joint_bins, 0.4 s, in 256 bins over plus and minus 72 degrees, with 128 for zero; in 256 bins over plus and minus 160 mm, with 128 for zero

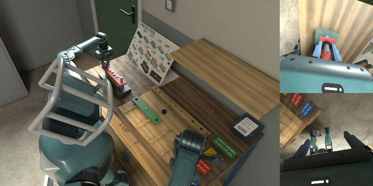R joints 140 43 -108 105 -51 98 -121, 375 -182 337, 0 0 -100, 0 -100 0, 110. L joints 78 114 -86 66 -82 85 -110, 136 755 105, 1 0 -100, 88 47 1, 29. Torso joints 337. Base. Camera 194 -481 1055, 10 70 -71, 99 -14 0

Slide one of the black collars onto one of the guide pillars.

128 128 128 128 128 128 128 255 128 128 128 128 128 128 128 94 128 128 128 128
